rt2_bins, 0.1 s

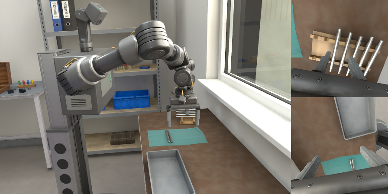R 506 -185 165, 0 0 -100, -99 -12 0, 110. L 558 258 56, -1 0 -100, 2 100 0, 49. Base. Camera 447 -1153 581, -10 95 -29, 99 9 -5

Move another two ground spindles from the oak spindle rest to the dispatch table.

0 128 128 128 128 128 128 0 128 128 124 128 128 128 141 128 128 128
